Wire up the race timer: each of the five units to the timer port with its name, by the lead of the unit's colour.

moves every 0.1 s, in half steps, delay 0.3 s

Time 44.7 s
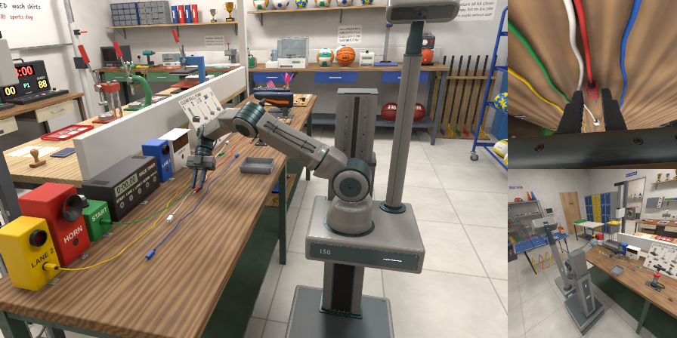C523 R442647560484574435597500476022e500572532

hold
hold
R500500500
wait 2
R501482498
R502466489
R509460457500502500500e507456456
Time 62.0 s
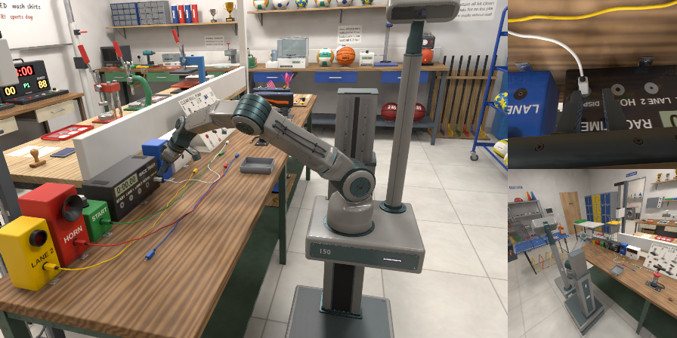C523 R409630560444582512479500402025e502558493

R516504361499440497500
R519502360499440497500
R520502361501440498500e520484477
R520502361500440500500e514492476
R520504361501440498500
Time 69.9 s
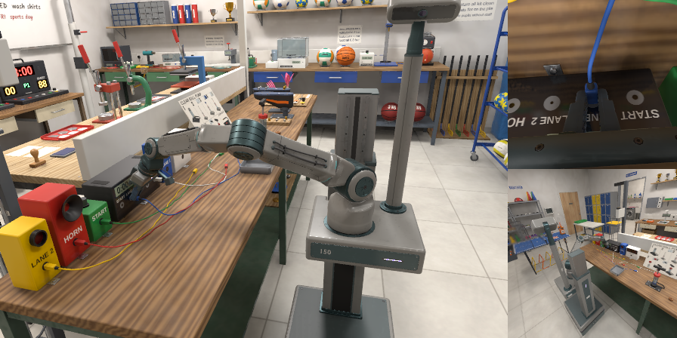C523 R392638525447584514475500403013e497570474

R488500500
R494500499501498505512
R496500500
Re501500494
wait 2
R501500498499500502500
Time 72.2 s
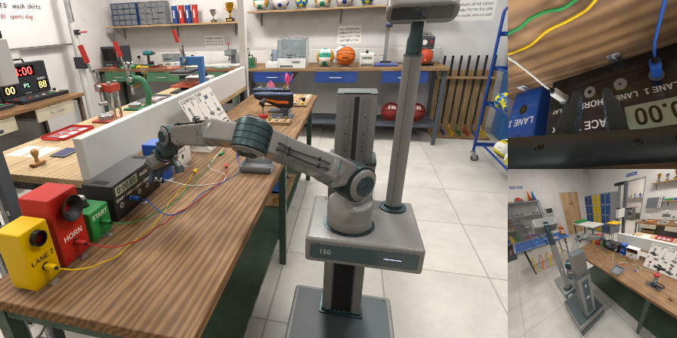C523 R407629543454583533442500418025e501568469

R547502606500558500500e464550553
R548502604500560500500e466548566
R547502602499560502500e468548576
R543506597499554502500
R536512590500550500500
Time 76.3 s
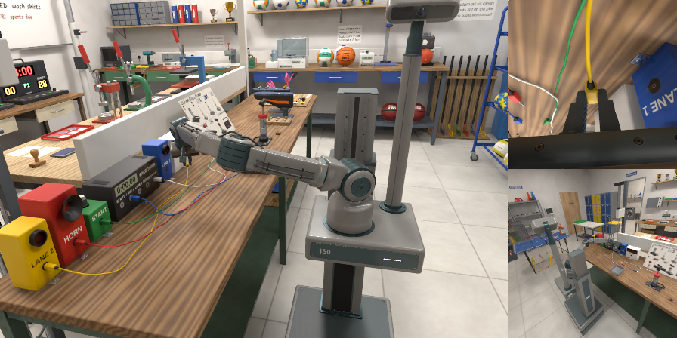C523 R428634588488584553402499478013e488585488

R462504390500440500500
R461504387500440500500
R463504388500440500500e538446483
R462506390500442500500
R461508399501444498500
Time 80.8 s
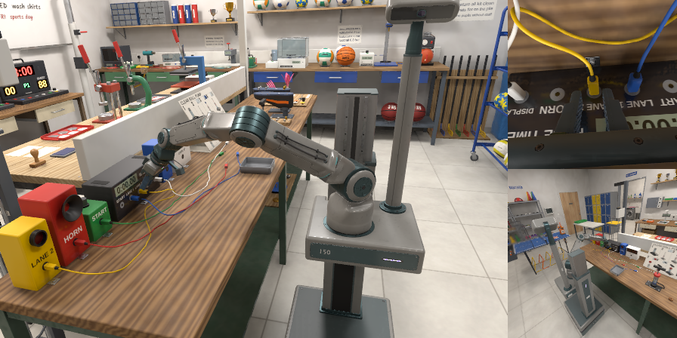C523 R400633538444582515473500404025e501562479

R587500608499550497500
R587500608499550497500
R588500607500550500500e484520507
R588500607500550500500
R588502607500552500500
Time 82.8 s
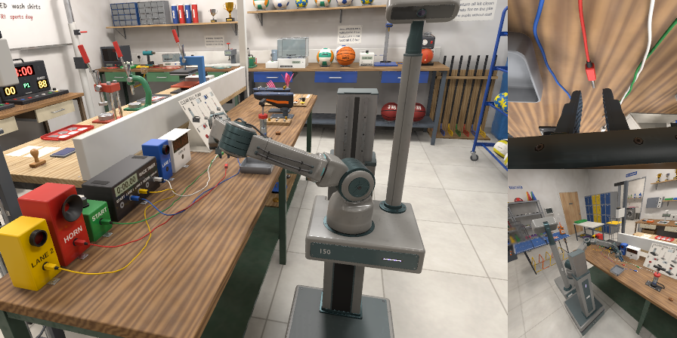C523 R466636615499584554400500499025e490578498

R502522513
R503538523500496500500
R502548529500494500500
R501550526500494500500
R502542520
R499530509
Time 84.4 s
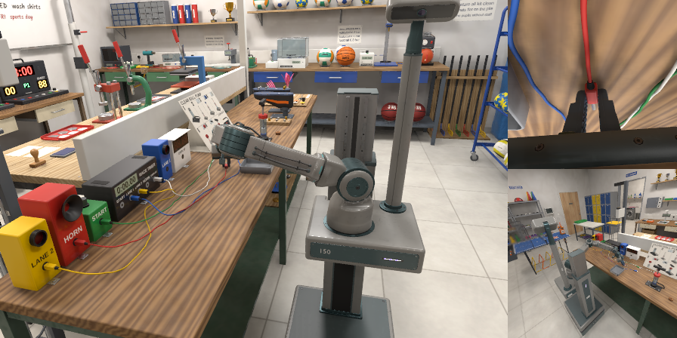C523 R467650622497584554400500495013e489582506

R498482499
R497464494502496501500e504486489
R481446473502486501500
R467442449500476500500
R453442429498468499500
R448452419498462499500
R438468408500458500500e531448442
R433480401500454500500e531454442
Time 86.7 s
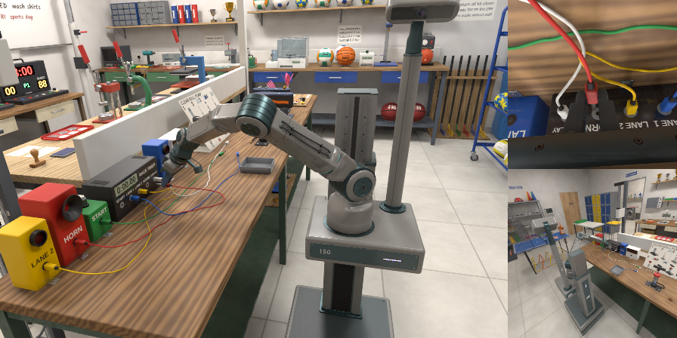C523 R413638548447583516472501404013e504556483

hold
hold
R496500502
R491500504
R483500506501498498500
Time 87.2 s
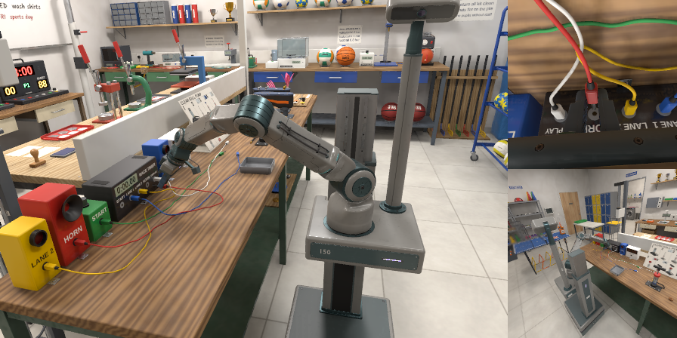C523 R411639548446583514475500403013e503557485

R475498507
R475500507
R478500506
R481500505
R481498505
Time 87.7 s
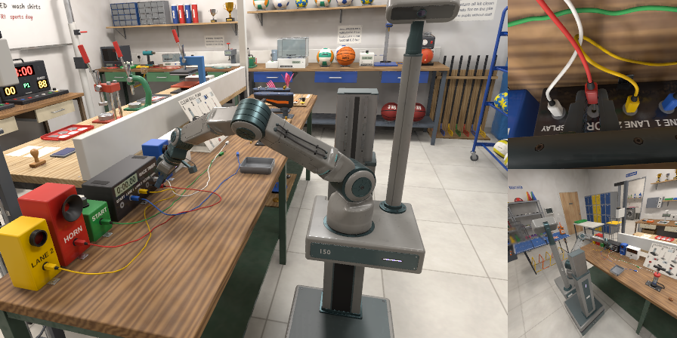C523 R407638550447583514475501403013e501559486

R479500504
R481500505
R479500504499500502500
R479500504
R478500506501500503500
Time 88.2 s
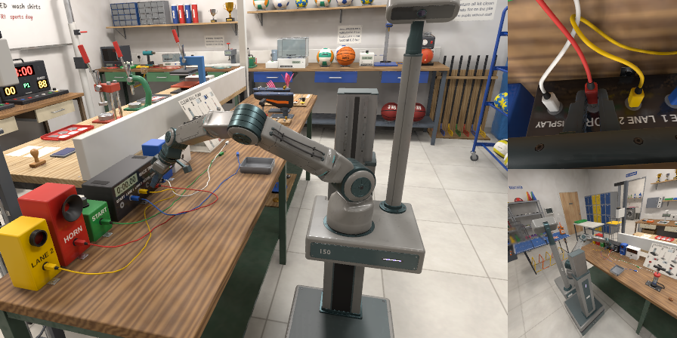C523 R402639551447583514475501403013e498563488

R475500507
R478500506
R482500503
hold
R485500503501500505500
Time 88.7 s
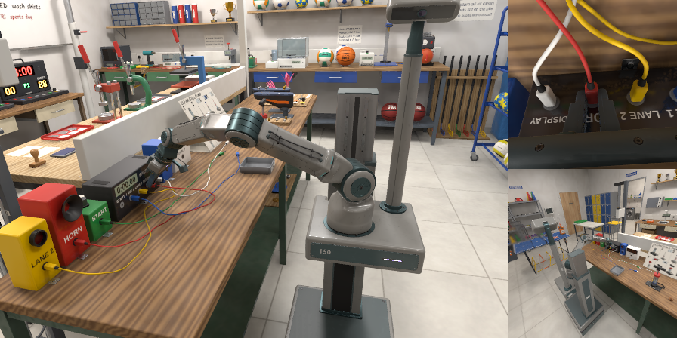C523 R398639552447583514475500403013e496567490

hold
hold
R490500501
R493500500501500503512
R496500500
hold
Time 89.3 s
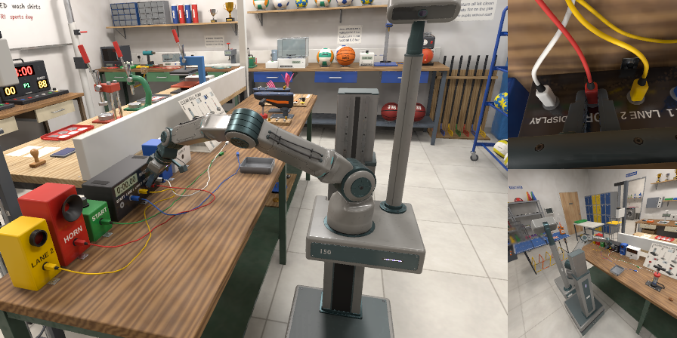C523 R398639552447583514475500403013e496567491

R497502501501498503500
R499502502
R503498499
R510492499e506492490
R525480493
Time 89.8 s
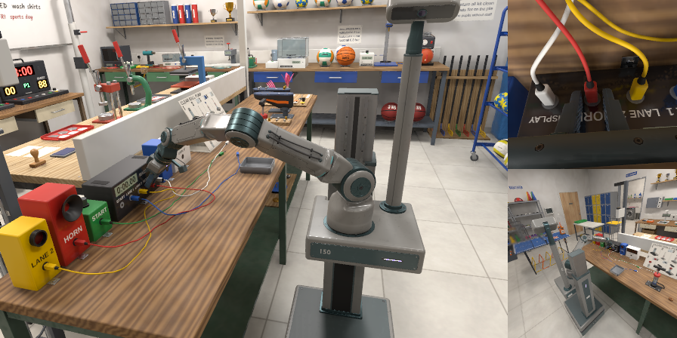C523 R398638552446583514475500403025e496567491

R536468491
R541462489
R540466491
R532474493
R521482496
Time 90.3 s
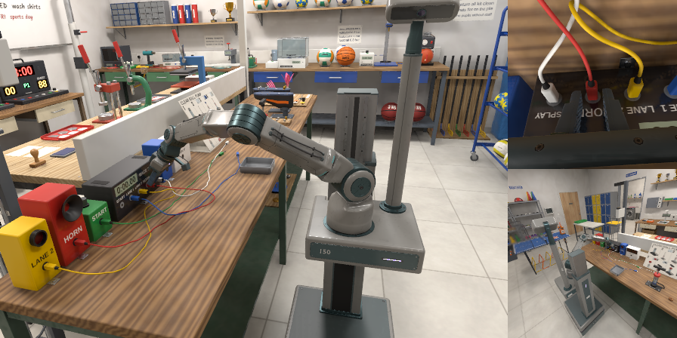C523 R401636551445583514476500403025e499562488

hold
hold
R501500498
hold
hold
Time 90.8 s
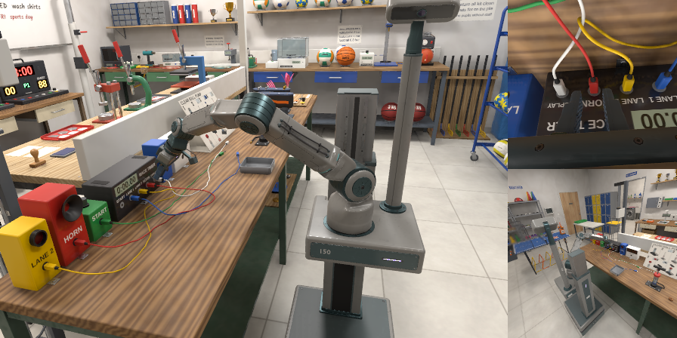C523 R409629550445582514476500403025e504555486

hold
hold
B494500500
B484500500
B471500500
B460500499
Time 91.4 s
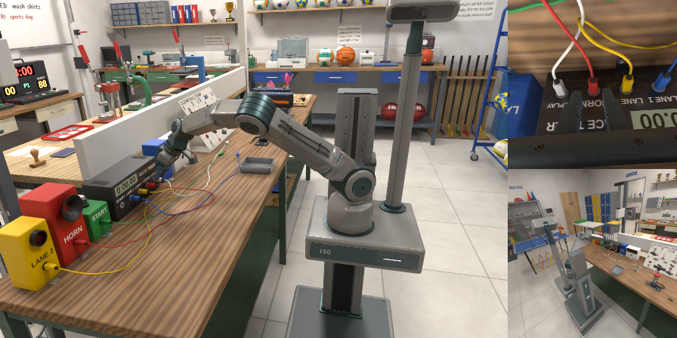C523 R409629549445583514476500403025e504555486

B450500499
B442500499
B435500499
B430500499
B427500500
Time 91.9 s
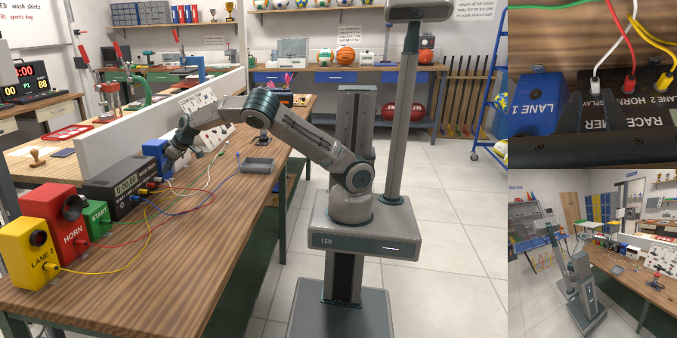C523 R413629566445583514476500403025e508555500

B427500500
B429500500
B433500500
B439500500
B447500500
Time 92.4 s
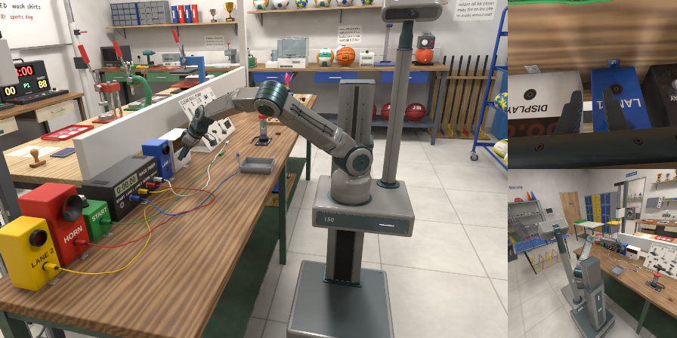C523 R422629601445583514476500403025e517555533

B457500500
B467500500
B479500500
B490500500
hold
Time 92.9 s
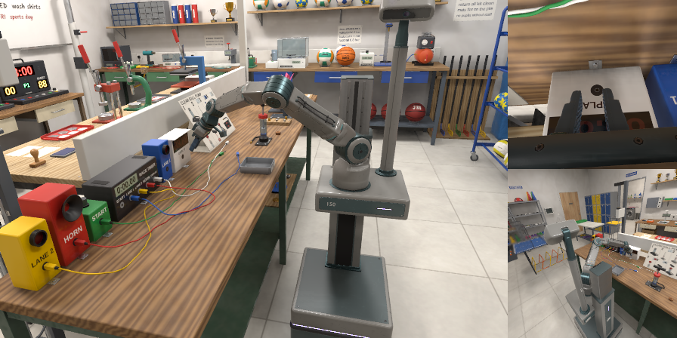C523 R429629627445583514476500403025e524555562

hold
R500500500
hold
hold
R510500506500508500500
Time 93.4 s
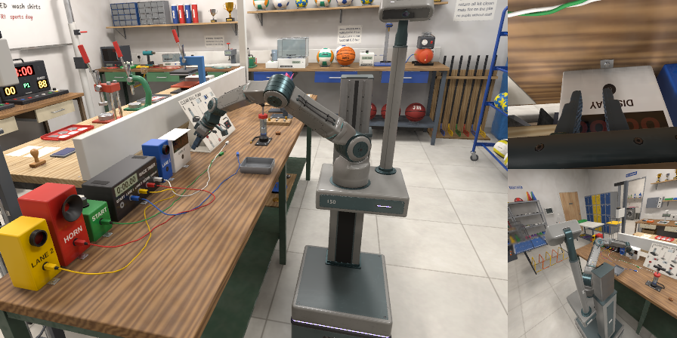C523 R430629631445583514476500403025e526555567

R525500512500518500500
R547498523500534500500
R563498532500548500500
R574500536498556499500
R576502537498558499500
R577500538500558500500e496530442
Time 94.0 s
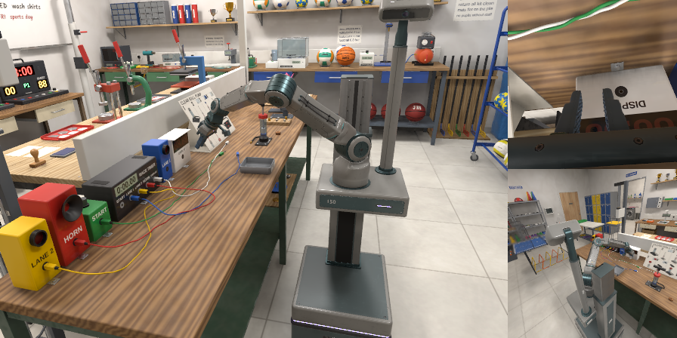C523 R436629634448583522460500408025e527554564

R578502536501558498500e491540444
R578500533500558500500e487544451
R578500533498556499500e485544461
R574506531498552499500
R572514530498546499500
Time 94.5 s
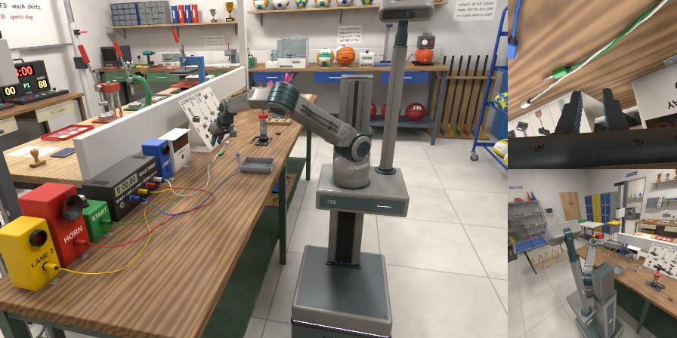C523 R456630643466583543421500438025e528559550

R565522528500538500500
R559526525500530500500
R545526519501520498500
R531520514500514500500
R518510506
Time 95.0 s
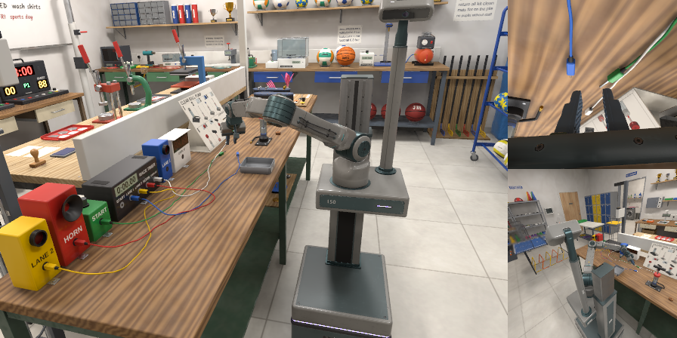C523 R473633651485584552404500474025e524568544

R508504502
hold
hold
hold
R499508506500504500500
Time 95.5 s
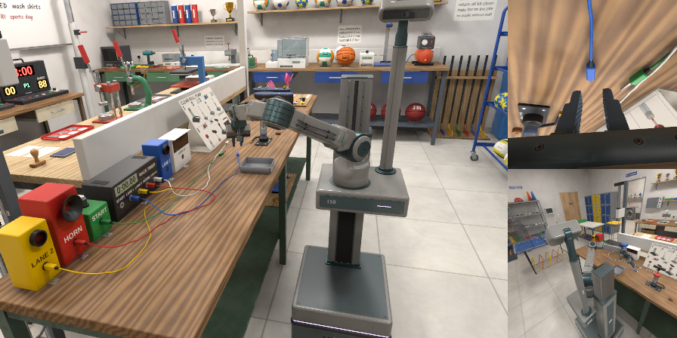C523 R479636653490584553402500482025e523571544

R497520512500508500500
R497538521501512498500e471542513
R497548526501514498500e468548519
R498550524500512500500e474542517
R497542517
R501528510
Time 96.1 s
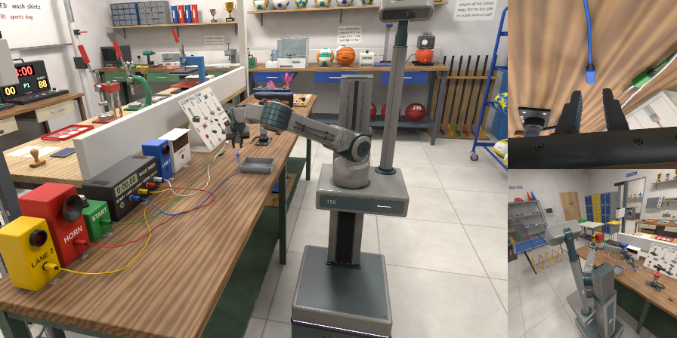C523 R479640655493584554401500487025e520575545

R500518504500500500500
R501508503
R499502502
hold
R500500500500500500475
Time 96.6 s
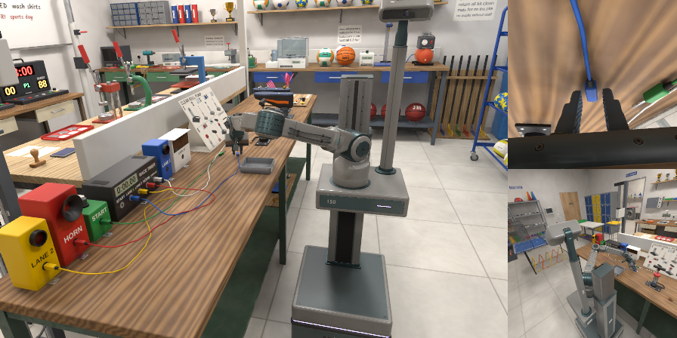C523 R478649659496584554400500492025e516581549

hold
hold
hold
hold
hold
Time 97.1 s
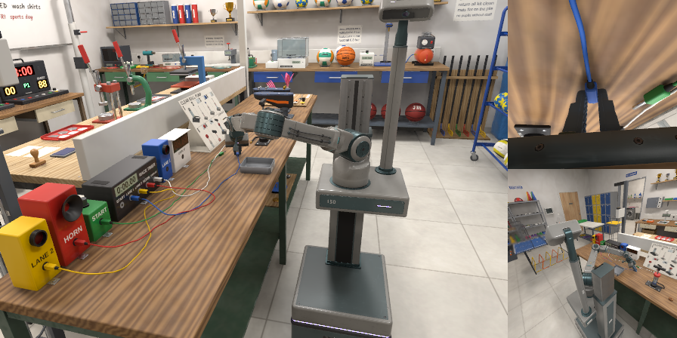C523 R478650659496584554400500492013e516581549

R498482499
R495464493500498500500
R480446475500488500500
R462442450500476500500
R447442432500466500500e535460463
R439450421500462500500
R432468410500458500500
R425482401500456500500
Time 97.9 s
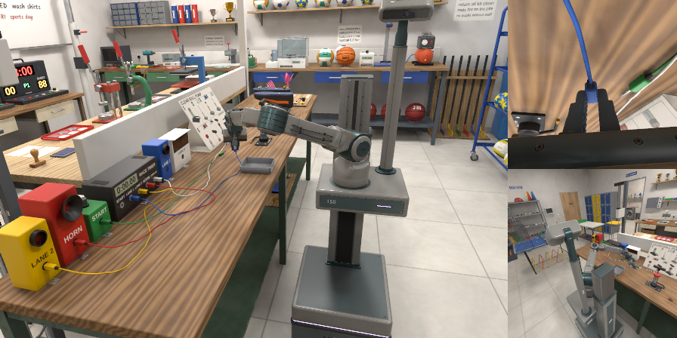C523 R475641655492584554401500484013e519576546

R421494394500452500500e531476470
R415500391500450500500
R415504388500450500500
R417504387500450500500
R418504386500450500500e513488494
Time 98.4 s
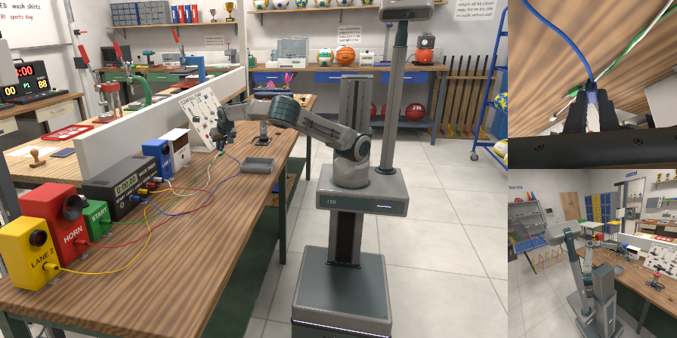C523 R457633632473584547413500450013e528567537

R418504386499450502500e505494499
R418506390500452500500
R419506400500454500500
R427512427500460500500
R435518457499466502500
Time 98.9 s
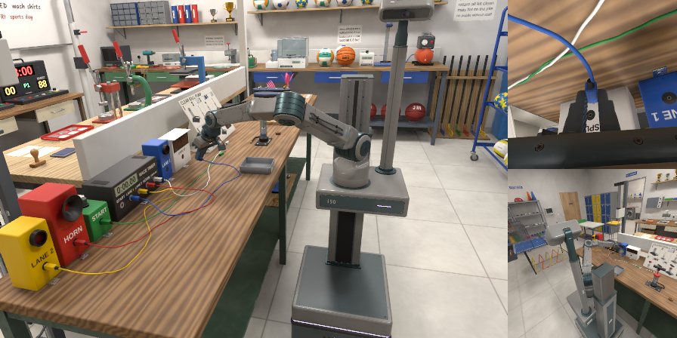C523 R437634604455584532442500418013e532564535

R450518487499476502500
R465514501499484502500
R484508504
hold
hold
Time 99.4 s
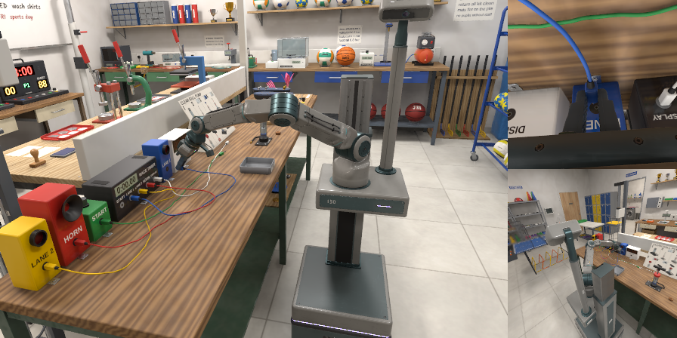C523 R419637588447583516471500404013e527566541

hold
R495500501
R488502505
R483502506
R482502508501498498500
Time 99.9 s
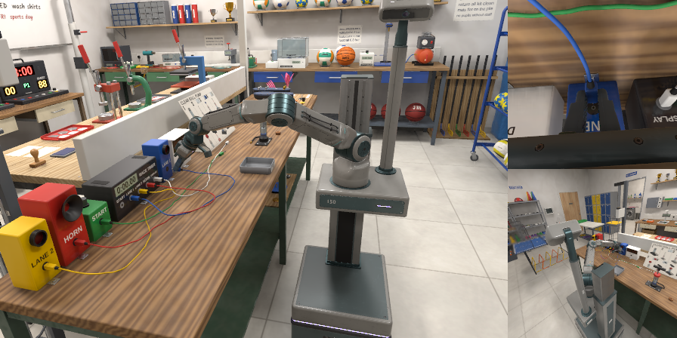C523 R417638588446583514474500403013e525567543

R480500507
R480502507
R481500505499500502500
R482500503
R479502504
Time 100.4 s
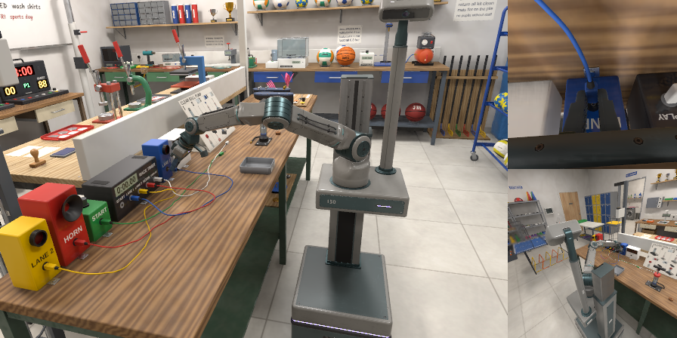C523 R412639590447583514475501403013e522570545

R479502504501500503500
R477502503
R477502503
hold
hold
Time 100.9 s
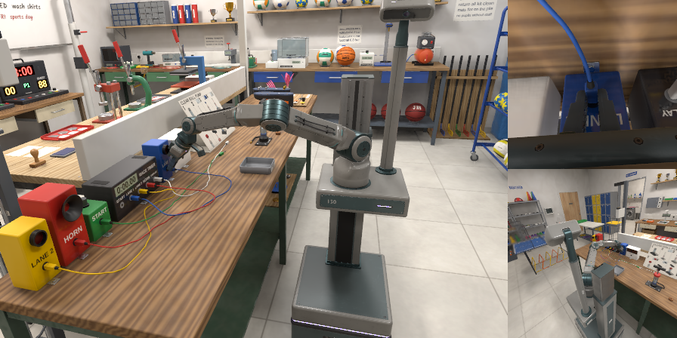C523 R410638590447584514475500403013e520573548

R490502501e500504496
R495502501501498505512
hold
R498502499
hold
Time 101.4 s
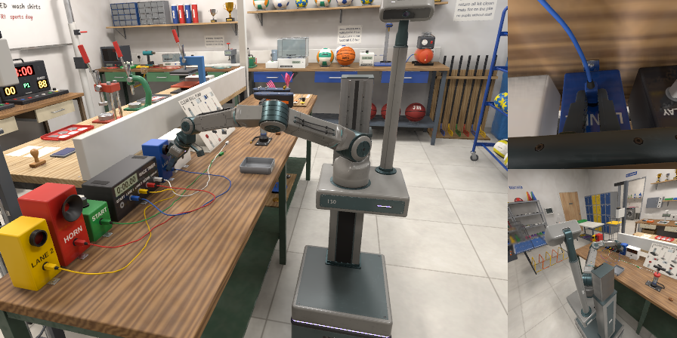C523 R409638591447584514475500403013e519574548

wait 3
R500500500
R503496499
R508488498
R521472496
R533458496498502499500
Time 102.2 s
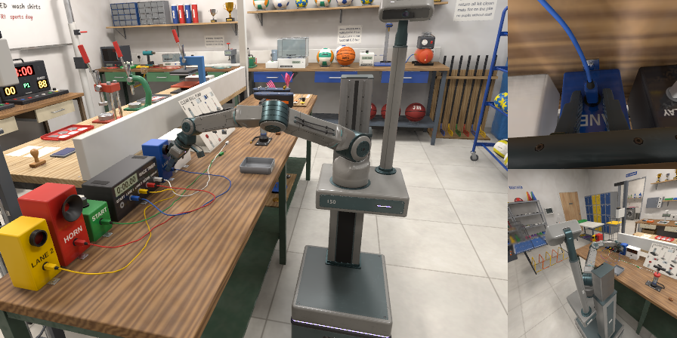C523 R409639591445583514475500403025e520573547

R541454512498508499500
R544466544500518500500
R545482577500528500500
R547492606500536500500e497502505
R547498622498542499500
